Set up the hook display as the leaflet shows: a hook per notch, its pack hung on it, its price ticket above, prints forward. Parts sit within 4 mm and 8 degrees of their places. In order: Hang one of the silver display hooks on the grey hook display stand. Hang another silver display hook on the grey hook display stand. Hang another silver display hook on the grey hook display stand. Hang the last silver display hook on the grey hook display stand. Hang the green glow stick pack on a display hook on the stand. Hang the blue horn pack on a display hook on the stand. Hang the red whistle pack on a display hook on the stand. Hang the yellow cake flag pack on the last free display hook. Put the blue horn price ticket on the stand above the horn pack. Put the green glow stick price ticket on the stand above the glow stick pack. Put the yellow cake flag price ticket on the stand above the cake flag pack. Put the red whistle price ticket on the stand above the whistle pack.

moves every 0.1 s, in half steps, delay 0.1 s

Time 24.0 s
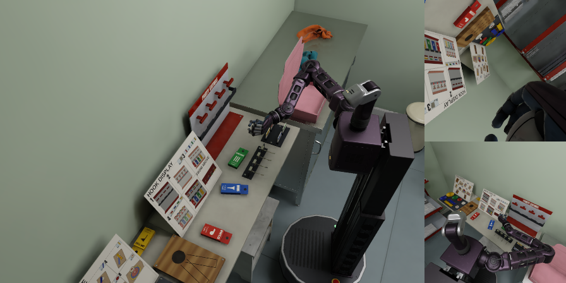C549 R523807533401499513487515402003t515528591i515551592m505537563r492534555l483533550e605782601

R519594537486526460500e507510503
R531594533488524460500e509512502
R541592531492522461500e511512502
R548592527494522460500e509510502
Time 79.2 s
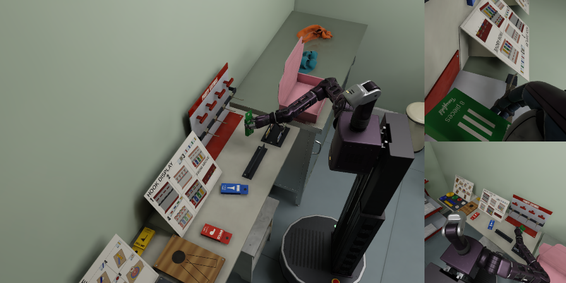C549 R529849581426541553437483424051t513508605i520571606m506571605r491536547l482535543e633811601

R477500527537470511500
R461508530528478507500
R451514532517488505500
R454516525
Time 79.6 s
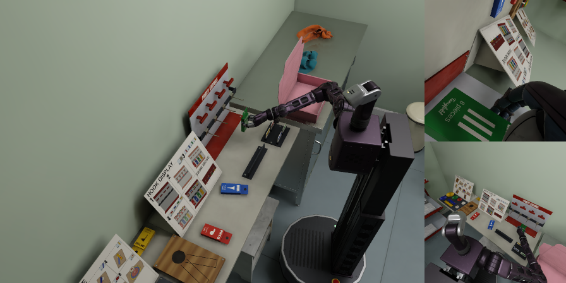C549 R523849588414524545453499412051t513508605i520571606m506571605r491536547l482535543e634816599

R465516517502500500500
R479506508
R492500502
hold
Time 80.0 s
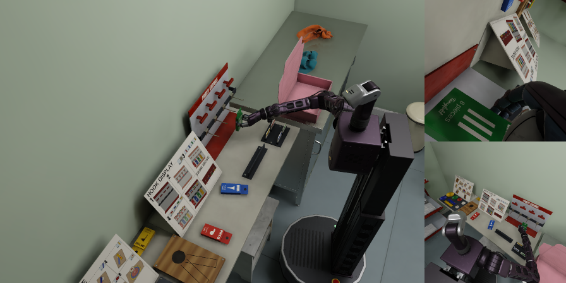C549 R516852591413523545454500411051t513508605i520571606m506571605r491536547l482535543e629826593

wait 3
R500496498
R499494496
hold
hold
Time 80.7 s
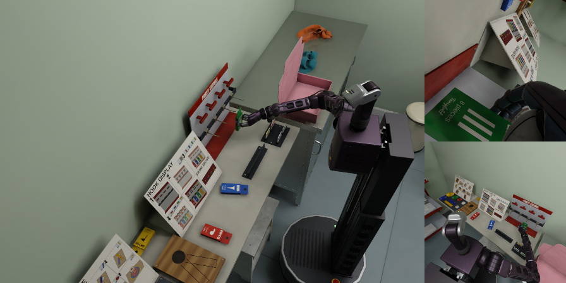C549 R516851591413522545454500411051t513508605i520571606m506571605r491536547l482535543e629825594

hold
R488498502
R475500507498502498500
R467502510e469516486
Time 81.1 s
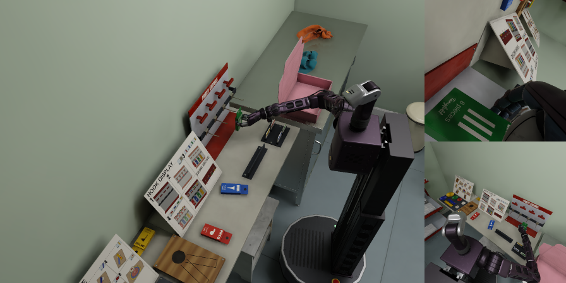C549 R516851591414522545454500411051t513508605i520571606m506571605r491536547l482535543e628825594

R468502512
R472504512
R474502511
R476500511
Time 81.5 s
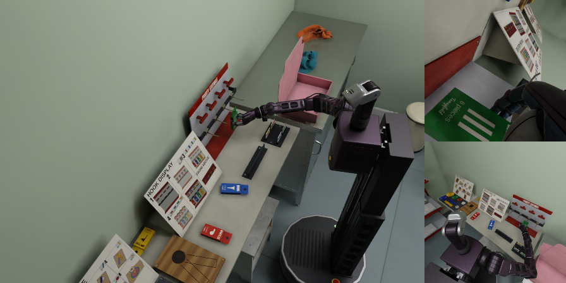C549 R509852594414524545453500412051t513508605i520571606m506571605r491536547l482535543e622829590

R477500509
R487500505
hold
hold
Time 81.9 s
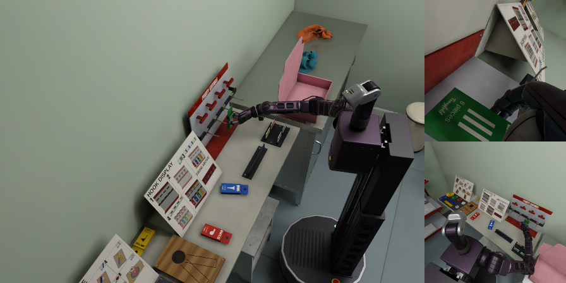C549 R504852597414524545453499412051t513508605i520571606m506571605r491536547l482535543e617831588

hold
R502498498
hold
R502498498
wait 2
R504504499502500500500
R504510499t500512499i500493499m499494499
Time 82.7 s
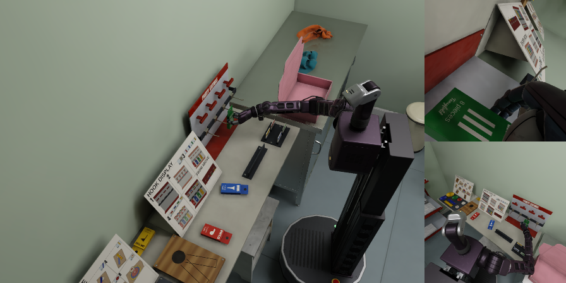C549 R505852597414523545453500412051t513508605i520571606m506571605r491536547l482535543e617831588

R502508498502500500500t500504500i500498500m500498500
Rt500499500i500501500m500501500
Rt500497500i500504500m501503500
Rt500496500i500505500m500505500
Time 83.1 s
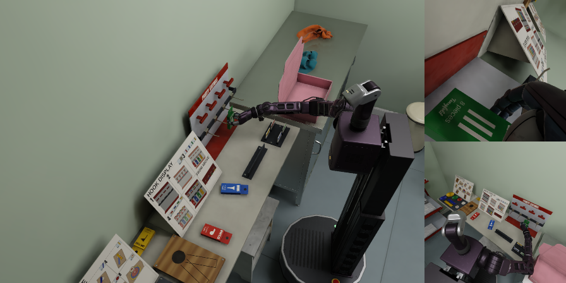C549 R505854597414523546453501412054t513506605i520572606m505572605r491536547l482535543e618832587

Rt500493500i500508500m500508500r500499503l501498502
Rt500495500i500504500m500505500l500499502
Ri500502500r500499506l500498505
R504498497r500499503
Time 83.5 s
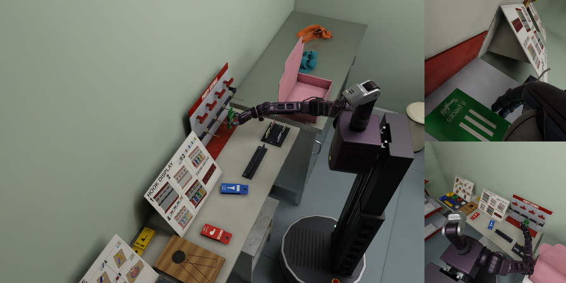C549 R505854597414523546453501412067t513500605i520579606m506579605r491535549l482534545e617832587

R520492488r500500502l500500502
R542486476498500500500r500500502l501500501
R563486465l501500501
R572484460l501500502
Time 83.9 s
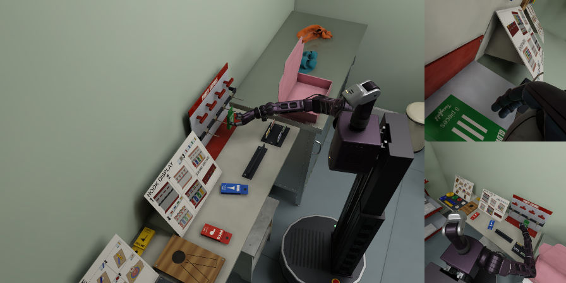C549 R510853594414524546453500412067t512499605i520579606m506579605r491534553l482533548e622829590

R567468458r500500502
R556450465l500500501
R535448479
R514456489
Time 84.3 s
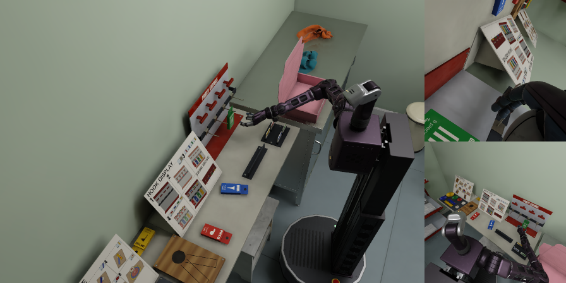C549 R524845587414524546453500412067t512499605i520579606m506579605r491534555l482533550e632812600

R501472496
hold
hold
hold
hold
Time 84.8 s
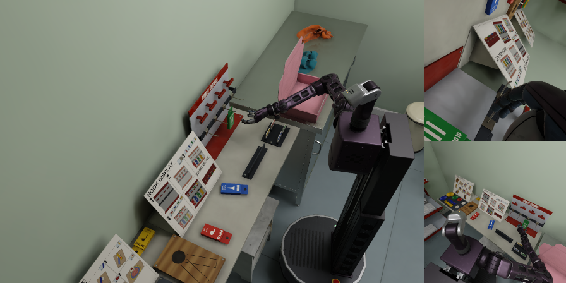C549 R525841587414524545453500412067t512499605i520579606m506579605r491534555l482533550e633806603

R497498496
R497500494
hold
hold
hold
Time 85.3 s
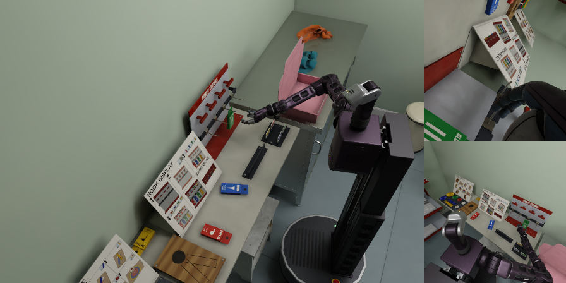C549 R524841586414524545453500412067t512499605i520579606m506579605r491534555l482533550e633806603

B501502501
B503509504
R497498496 B506520509
B509530513
B511539517
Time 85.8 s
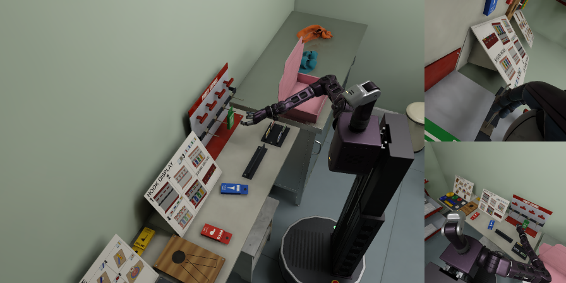C549 R522841582413524544454499411067t512499605i520579606m506579605r491534555l482533550e629806599

B513548521
B515555525
B517560527
B518562528
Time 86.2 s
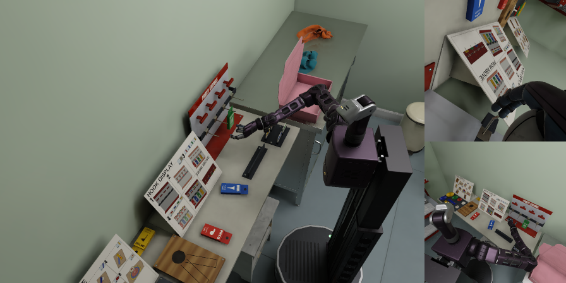C549 R506841556411523539460500408067t512499605i520579606m506579605r491534555l482533550e613806580

B518564529
B518565529
B518564528
B517560527
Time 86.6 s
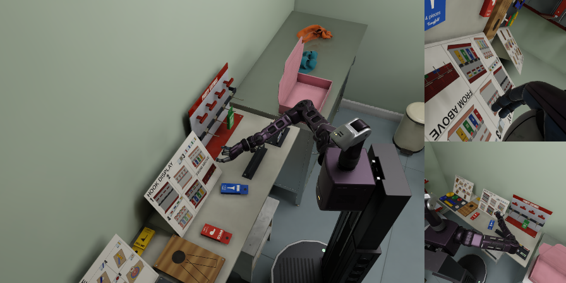C549 R487841519408524531468500405067t512499605i520579606m506579605r491534555l482533550e591806552

B516556525
B514549522
B512541518
B509530514
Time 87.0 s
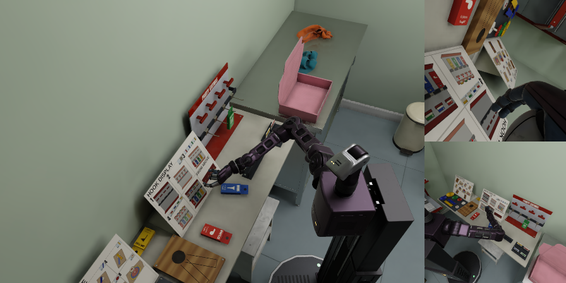C549 R473841484406524524475500403067t512499605i520579606m506579605r491534555l482533550e575806526

B506521510
B503511505
hold
hold
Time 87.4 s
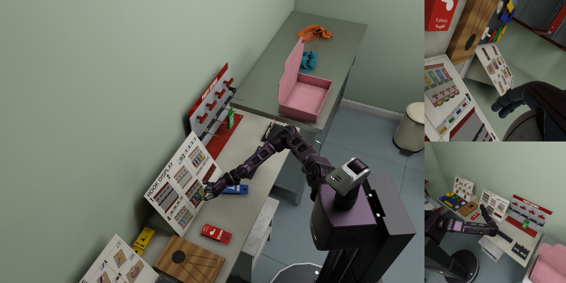C549 R468841470405524521478500402067t512499605i520579606m506579605r491534555l482533550e569806515

hold
hold
hold
hold
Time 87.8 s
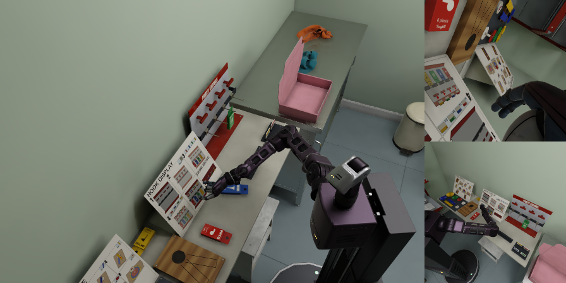C549 R468841471405524521478500402067t512499605i520579606m506579605r491534555l482533550e569806515

hold
R502500500500500498500t500499500i500502500m500502500
R514506509498498492500t500498500m500503500
R528512519499496484500i500502500
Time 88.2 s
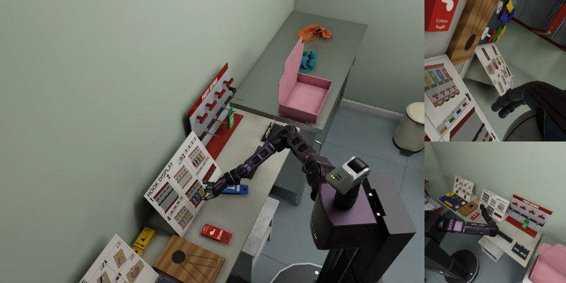C549 R468841471405524521478500402068t512499605i520580606m506579605r491534555l482533550e569806515

R541518531497496476500
R544522536497496474500
R548526539496494470500
R554530547495494466500
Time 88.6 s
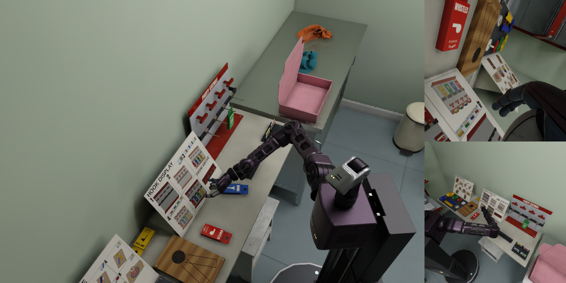C549 R476845477409538518481501402072t512497604i520582606m506582605r491534555l482533550e574801517

R559532550495494464500
R561532551495492462500
R561532551495492462500
R559532554495494462500
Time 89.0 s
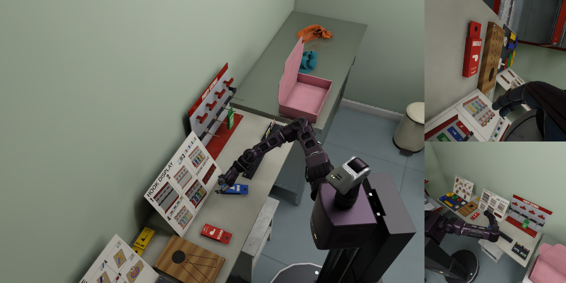C549 R488853487421560512487502401072t512497604i520582606m506582605r491534555l482533550e583798519

R555536550495494464500
R545546542496494470500
R528556529496496478500
R509564517
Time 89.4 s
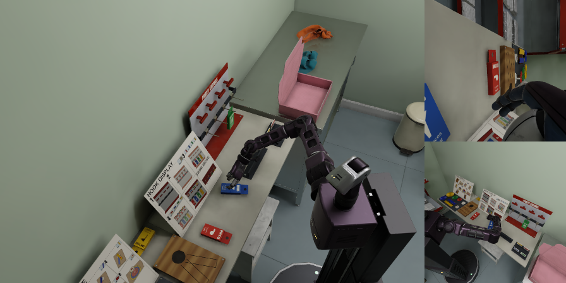C549 R500861497437578506492500400072t512497604i520582606m506582605r491534555l482533550e586796519

R499562506501500496500
R496552499
R497536496
R499518496
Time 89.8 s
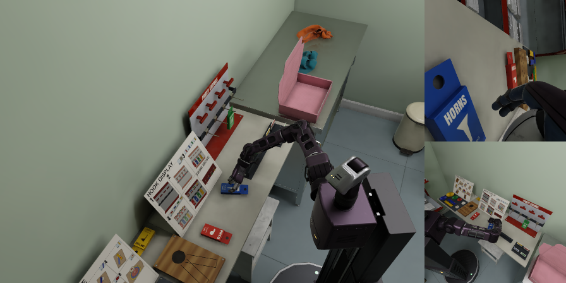C549 R501874500441581504493500400072t512497604i520582606m506582605r491534555l482533550e583803518

hold
hold
hold
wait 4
R498512498
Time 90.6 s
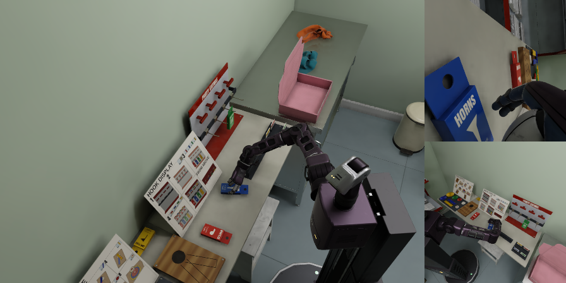C549 R501876500441581505493500400072t512497604i520582606m506582605r491534555l482533550e582806517

R497524496
R497528496498502500500
R499524496
R500514498
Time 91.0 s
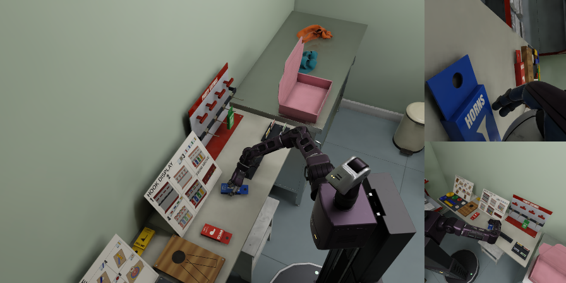C549 R500880499441581504492500400072t512497604i520582606m506582605r491534555l482533550e582810516

R500504498
R500500498
Rt500505500i500496500m500495500
hold
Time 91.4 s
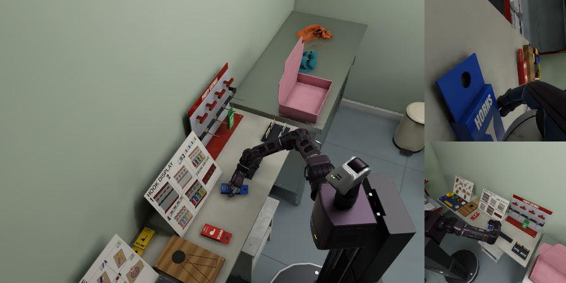C549 R500882499441581504492499400072t512497604i520581606m506582605r491534555l482533550e582812515

Rt500505500i500496500m500495500
Rt500504500i500496500m500495500
Rt500505500i500496500m500495500
Ri500496500m500495500
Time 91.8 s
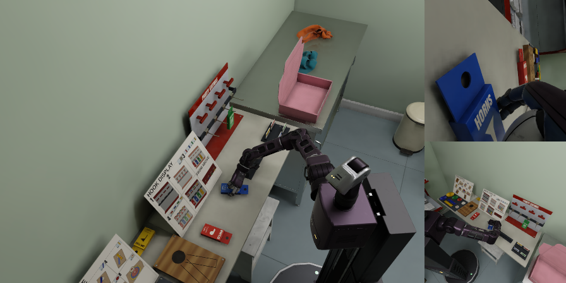C549 R500882499441581504492499400059t513504605i520576606m506575605r491534555l482533550e582812515

Rt500504500i500496500m500495500
Rt500499500i500496500m500499500
Rt500499500i500496500
Ri500496500m500501500
Rt500502500i500501500m500499500
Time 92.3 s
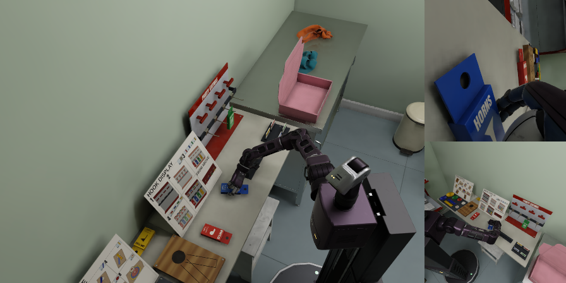C549 R500882499441581504492499400055t513504605i520571605m506572606r491534555l482533550e582812515

Rt500508500i500498500m500496499r500500499l500500499
Rt501514500i500495500m500493499r500500497l501500498
Rt501516499i500492500m500492499
Rl501500498
Rt500515498i499491499m499491498r500500498l501500498
Rr500500498
Rr500500498l500500498
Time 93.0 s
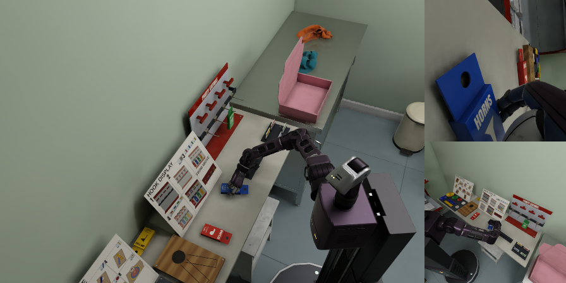C549 R500882499441581504492499400051t513507604i520570605m505570605r492534552l483533547e582812515

hold
Rt501516499i500493500m500493499r500500498l500500498
R500488498
R500468498
R500444500r500501498l500501499
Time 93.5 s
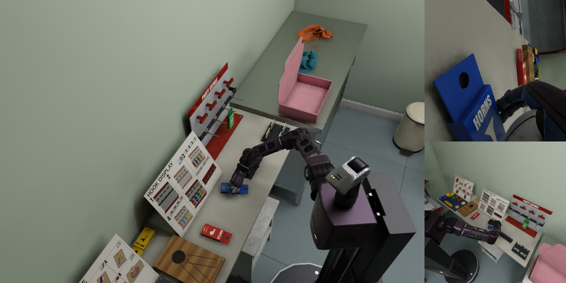C549 R500881500441581505492499400051t512507604i520570605m505570605r492534549l482533544e582811515

R502424500
R503422506492508502500e509436517
R505436513480520504500e530476506
R509450525471530508500e551514498
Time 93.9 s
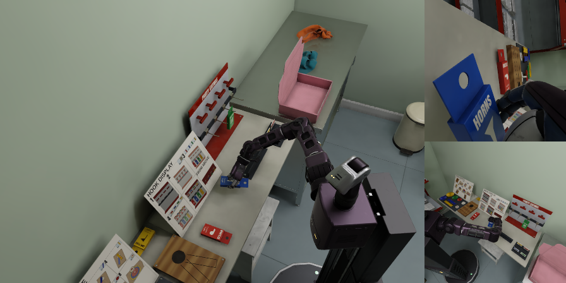C549 R500866500441581504488496401051t512507604i520570606m505570605r492535548l482534544e583798519

R513466534463536511500e561540490
R514478540458542512500
R514488542456546513500
R514494540456546513500
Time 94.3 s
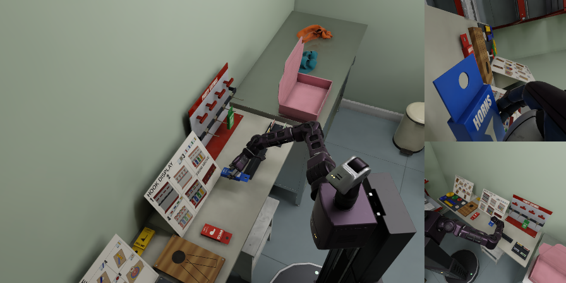C549 R502860508436577499464469412051t512507604i520570606m505570605r492535548l482534544e594804517

R514496538458546514500
R512496539458546512500
R512494539458546512500
R512494539458544512500
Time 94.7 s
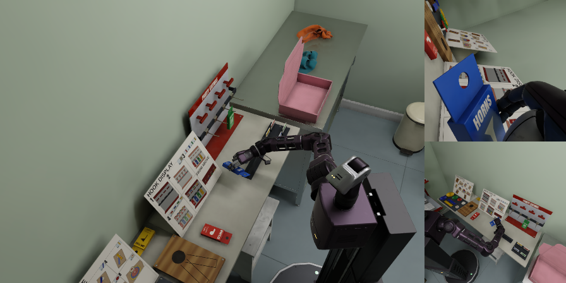C549 R505858516429570498443441442051t512507604i520570606m505570605r492535548l482534544e605816511

R513494536458544514500
R513496536458544514500
R511496537458544512500
R511494537458544512500
